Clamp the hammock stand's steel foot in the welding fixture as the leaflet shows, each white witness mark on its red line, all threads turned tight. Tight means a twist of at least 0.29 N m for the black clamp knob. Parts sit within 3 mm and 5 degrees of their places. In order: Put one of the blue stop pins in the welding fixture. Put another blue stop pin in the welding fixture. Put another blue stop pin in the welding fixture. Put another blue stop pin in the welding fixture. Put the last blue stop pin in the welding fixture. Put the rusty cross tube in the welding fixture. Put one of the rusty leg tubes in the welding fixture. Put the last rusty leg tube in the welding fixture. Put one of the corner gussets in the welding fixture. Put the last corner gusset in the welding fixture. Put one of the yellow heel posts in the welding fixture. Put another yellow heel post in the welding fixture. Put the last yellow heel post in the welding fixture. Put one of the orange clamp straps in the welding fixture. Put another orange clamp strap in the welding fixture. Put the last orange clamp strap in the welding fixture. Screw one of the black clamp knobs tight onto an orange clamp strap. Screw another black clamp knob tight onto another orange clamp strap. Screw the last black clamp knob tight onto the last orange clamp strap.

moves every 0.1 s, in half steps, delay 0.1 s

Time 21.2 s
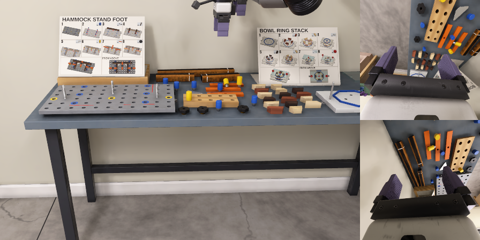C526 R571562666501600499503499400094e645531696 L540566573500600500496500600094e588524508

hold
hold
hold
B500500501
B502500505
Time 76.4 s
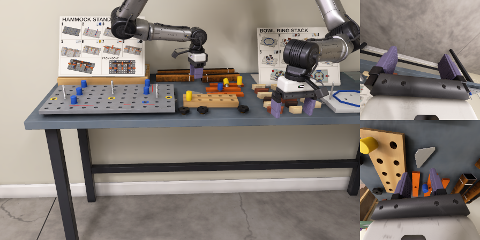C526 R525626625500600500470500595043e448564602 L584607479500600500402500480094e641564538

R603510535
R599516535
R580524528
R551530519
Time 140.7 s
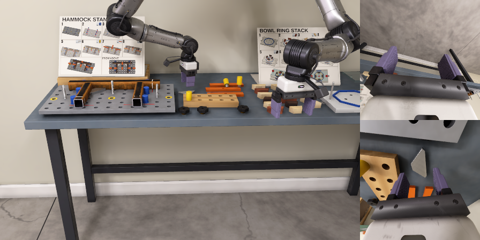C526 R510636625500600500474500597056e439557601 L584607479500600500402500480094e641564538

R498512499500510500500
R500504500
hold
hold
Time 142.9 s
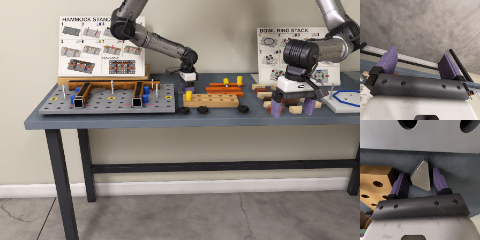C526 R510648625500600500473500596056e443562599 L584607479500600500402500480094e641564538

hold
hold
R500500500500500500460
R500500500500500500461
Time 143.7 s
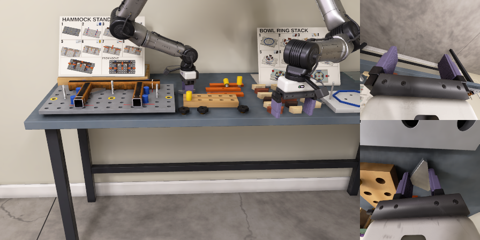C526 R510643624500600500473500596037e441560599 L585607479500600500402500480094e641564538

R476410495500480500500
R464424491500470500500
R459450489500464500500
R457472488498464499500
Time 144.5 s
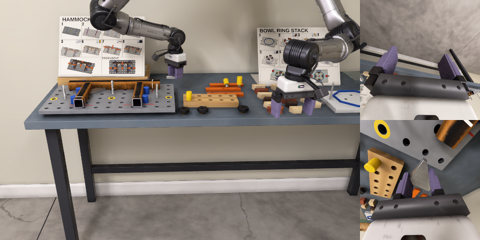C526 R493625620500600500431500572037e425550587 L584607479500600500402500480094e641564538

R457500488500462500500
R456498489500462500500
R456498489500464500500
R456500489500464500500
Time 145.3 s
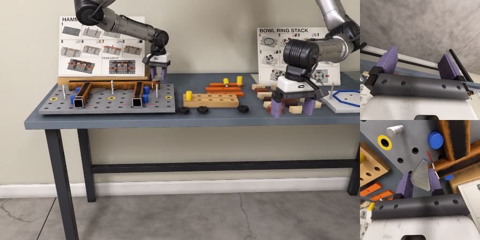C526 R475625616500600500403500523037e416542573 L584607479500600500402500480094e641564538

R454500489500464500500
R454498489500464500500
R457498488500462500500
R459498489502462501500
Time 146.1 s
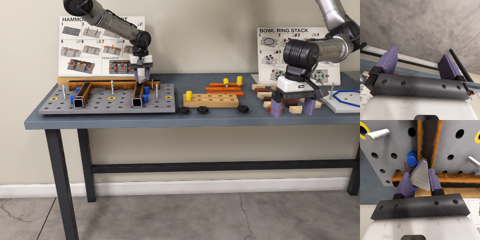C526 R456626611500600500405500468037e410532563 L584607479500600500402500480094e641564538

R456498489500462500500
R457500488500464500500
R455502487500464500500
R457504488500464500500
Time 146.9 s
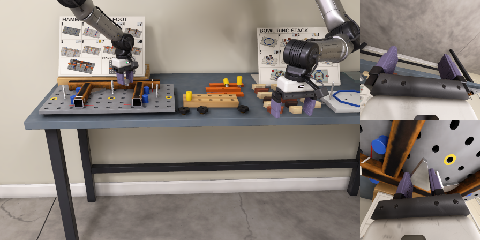C526 R439628606500600500432500427037e407525558 L584607479500600500402500480094e641564538

R496504498500498500500
R500498500
hold
hold
hold
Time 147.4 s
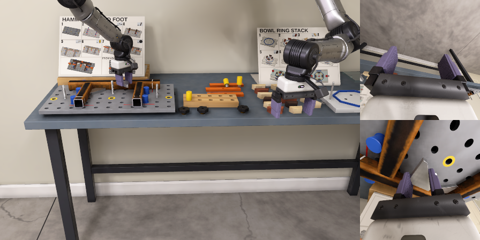C526 R439629606500600500432500426037e407525558 L585607479500600500402500480094e641564538

R501506503
R500516504
R501530503
R500540500e515532501
R501538498
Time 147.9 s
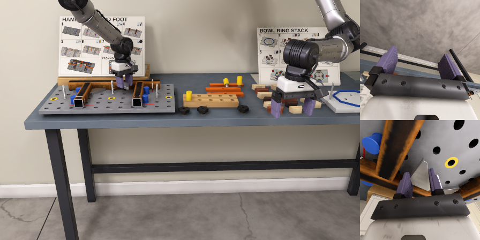C526 R439634607500600500432500426037e409530558 L584607479500600500402500480094e641564538

R500528500
R499516502
R499508502
hold
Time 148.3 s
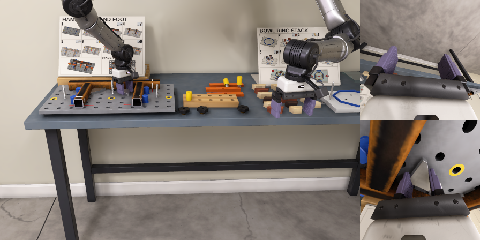C526 R439640607500600500432500426037e411534559 L584607479500600500402500480094e641564538

R500500500
hold
hold
R500502500500500500510
R500502500500500500509
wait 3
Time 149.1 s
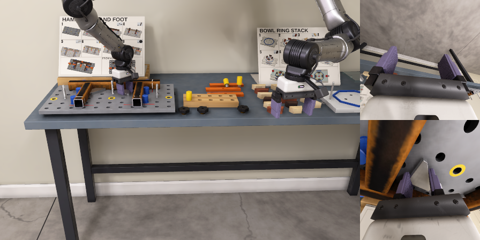C526 R439640607500600500432500426039e411534559 L584607479500600500402500480094e641564538

hold
R500490500
R500474500
R488470488
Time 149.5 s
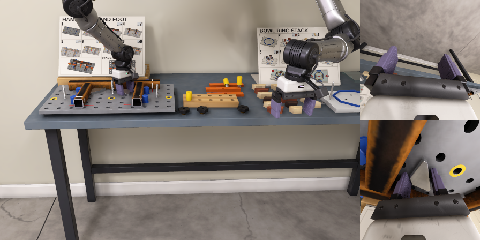C526 R439639607500600500432500426046e410532559 L585607479500600500402500480094e641564538

R471480468
R459494453
R454502448
R464510460
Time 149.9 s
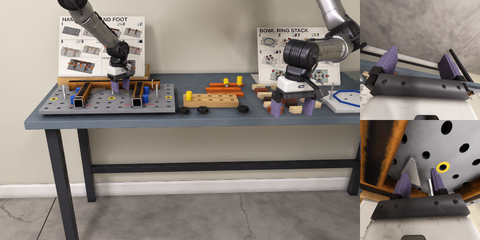C526 R433635600500600500432500426046e407524555 L584607479500600500402500480094e641564538

R482518482
R498522499
R506518505
R507510508
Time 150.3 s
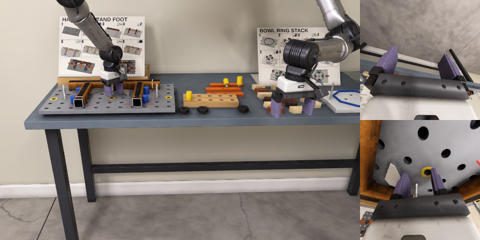C526 R429639596500600500432500426046e408526555 L585607479500600500402500480094e641564538

R514504516
R520500523
R522500524
R519500520
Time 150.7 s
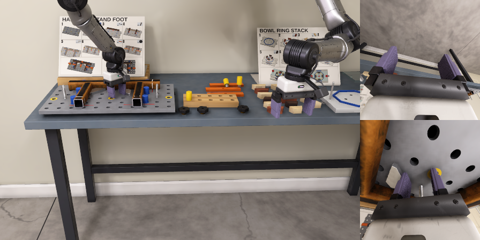C526 R432640600500600500432500426046e409529556 L584607479500600500402500480094e641564538

R515500519
R513500515
R510500512
R508500506
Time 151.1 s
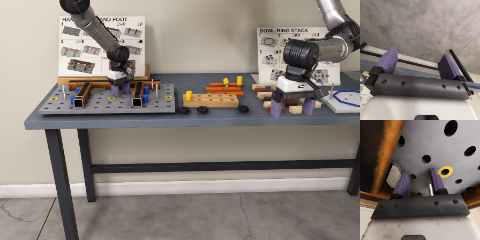C526 R436639603500600500432500426046e410531558 L584607479500600500402500480094e641564538

hold
hold
hold
R498498499
R496492498
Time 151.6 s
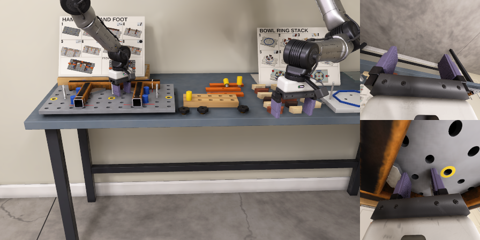C526 R436639603500600500432500426046e410531558 L584607479500600500402500480094e641564538

R496470498
R503448499500500500496
R527436509
R558438518
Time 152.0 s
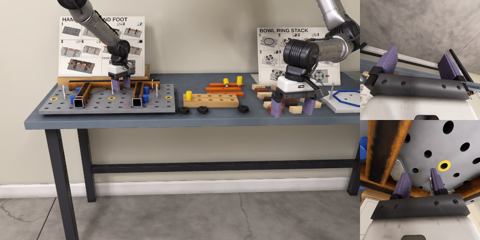C526 R438630604500600500432500426046e407525556 L584607479500600500402500480094e641564538

R588460526
R601484530
R607498533e531572524
R607500533
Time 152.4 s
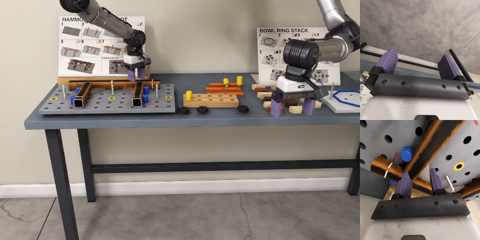C526 R455624609500600500432500426042e409529559 L584607479500600500402500480094e641564538

R607500531
R606500534
R607502533
R607500533
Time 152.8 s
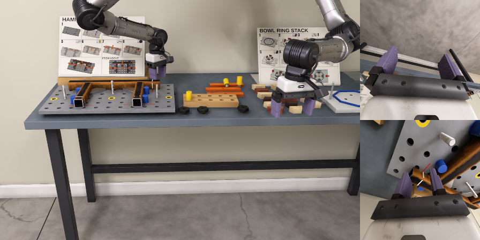C526 R481624616500600500432500426042e421550569 L584607479500600500402500480094e641564538

R607500533
R605500532
R607500533
R605500532
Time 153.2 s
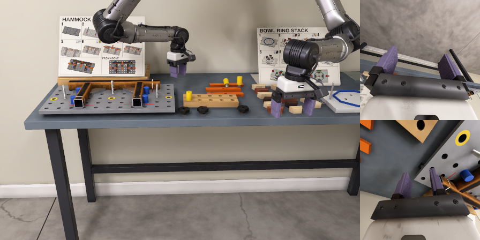C526 R505624623500600500432500426042e437564580 L584607479500600500402500480094e641564538

R605500532
R604500533
R607500533
R607500533
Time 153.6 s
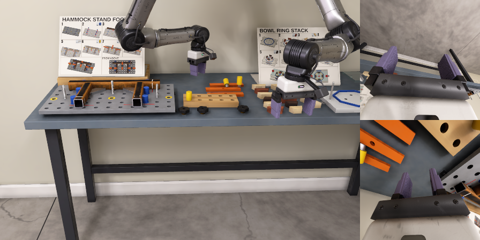C526 R528624630500600500432500426042e456573591 L584607479500600500402500480094e641564538

R604500533
R605500532
R606500530
R607500533
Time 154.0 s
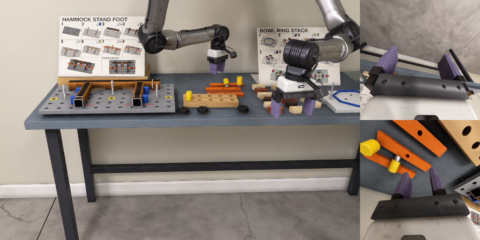C526 R551624636500600499432499426042e478576600 L584607479500600500402500480094e641564538

R604502533
R597506530
R573514520
R545518513
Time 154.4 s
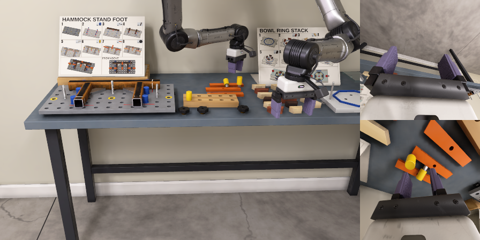C526 R571626642500600499432499426042e498575606 L585607479500600500402500480094e641564538

R519514507
hold
hold
hold
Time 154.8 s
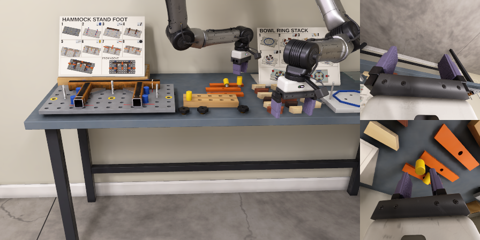C526 R573628643500600500432500426042e501575607 L584607479500600500402500480094e641564538

R501512498500498500500
R502524496
R502536496
R501540498
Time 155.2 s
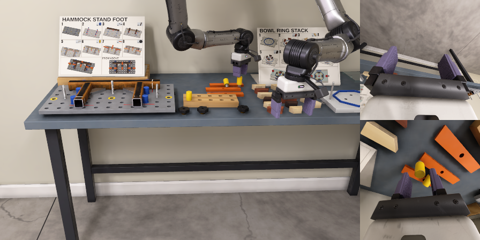C526 R574632643500600500433500426042e502575606 L584607479500600500402500480094e641564538

R501532498
R501518498
hold
R500502500
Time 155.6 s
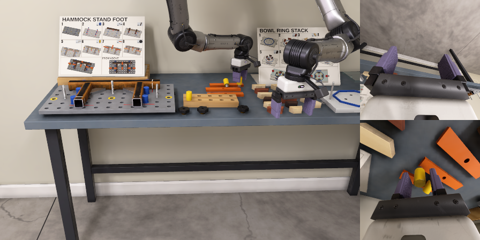C526 R574637643500600500433500426042e503575605 L584607479500600500402500480094e641564538

R500500500500500500460
R500500500500500500460
R500500500500500500460
R499500502500500500464
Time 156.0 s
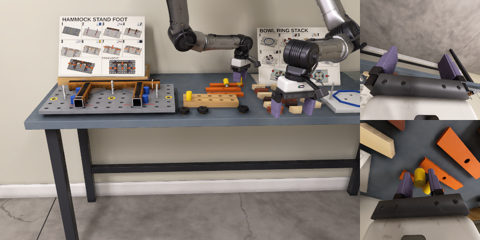C526 R574637643500600500433500426032e503575605 L584607479500600500402500480094e641564538

hold
hold
R498496499
R493476496
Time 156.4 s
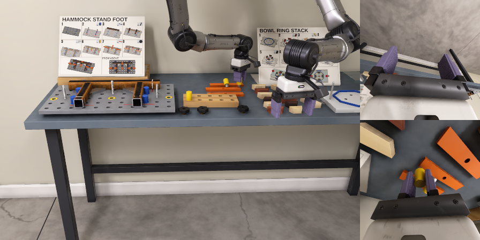C526 R573637643500600500433500426024e503575605 L584607479500600500402500480094e641564538

R485456490
R456452476
R428460460
R412474448
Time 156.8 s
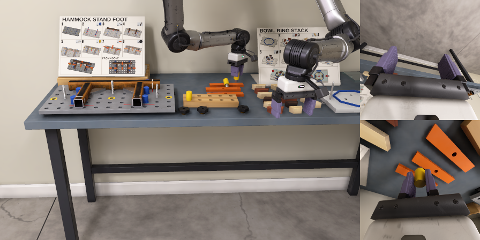C526 R565628638500600500433500426024e491577602 L585607479500600500402500480094e641564538

R408486446
R407494445
R406498447
R406500447
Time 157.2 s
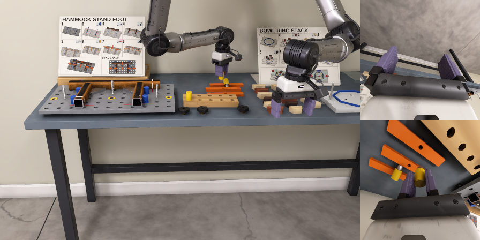C526 R547626628500600500433500426024e475578595 L584607479500600500402500480094e641564538

R408502448
R408500446
R407500445
R406500447
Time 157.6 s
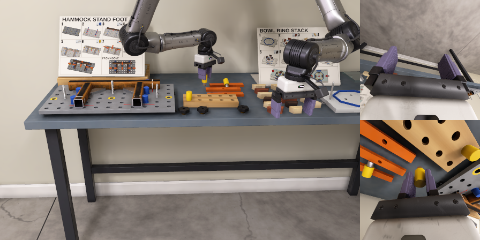C526 R524626615500600500433500426024e450572580 L584607479500600500402500480094e641564538

R406500447
R408500448
R408502448
R409506449
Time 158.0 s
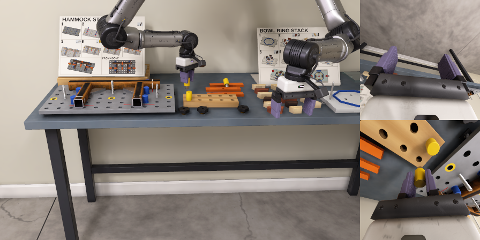C526 R504626604500600500433500426024e432561569 L584607479500600500402500480094e641564538

R415510451
R435514461
R457514474
R481510488
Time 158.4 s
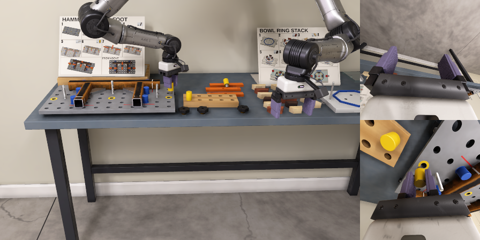C526 R489629596500600500433500426024e422551561 L584607479500600500402500480094e641564538

hold
hold
hold
R500506500
R501512503
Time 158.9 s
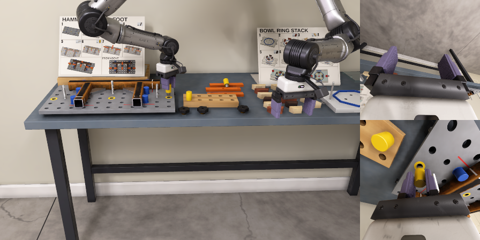C526 R488629595500600500433500426024e422551560 L584607479500600500402500480094e641564538

R502516501
R502516501
R500522500
R500522500
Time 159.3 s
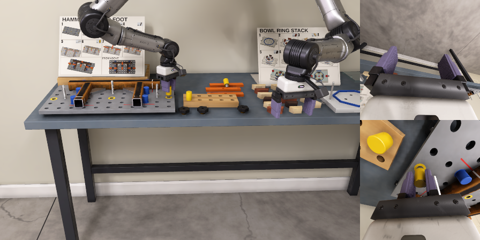C526 R489633595500600500433500426024e423553561 L584607479500600500402500480094e641564538

R500514500
R500504500
hold
hold
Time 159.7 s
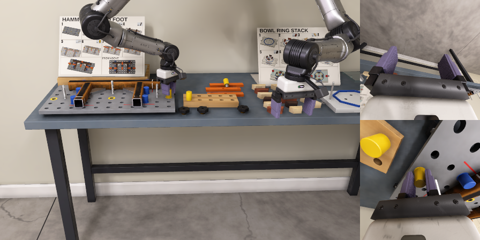C526 R489636595500600500433500426024e424553561 L584607479500600500402500480094e641564538

R500502500500500500513
hold
hold
hold
hold
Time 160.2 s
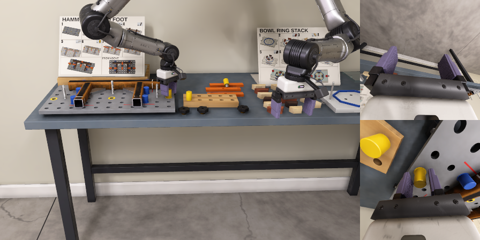C526 R489636595500600500433500426037e424553561 L584607479500600500402500480094e641564538

hold
R502486501
R502460501
R518440500500500500506
R546432496
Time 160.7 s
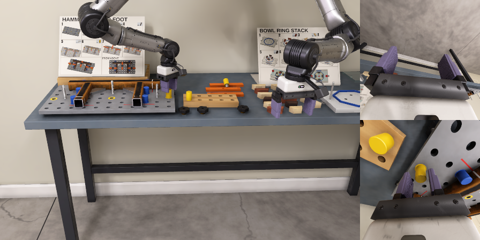C526 R490629595500600500433500426037e423552561 L584607479500600500402500480094e641564538

R579450494
R597486492
R586516493
R552534494
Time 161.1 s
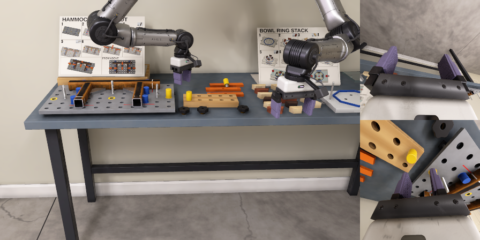C526 R508624594500600500433500426043e433563564 L585607479500600500402500480094e641564538

R520532496
R505518498
hold
hold
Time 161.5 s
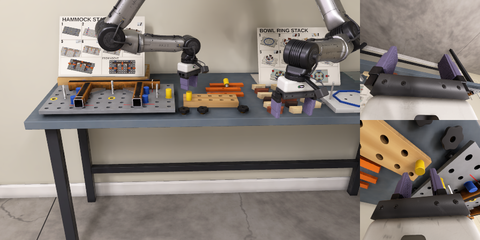C526 R511628593500600500433500426043e436565564 L584607479500600500402500480094e641564538

hold
R500512500
R501524498
R503536499
R500540500
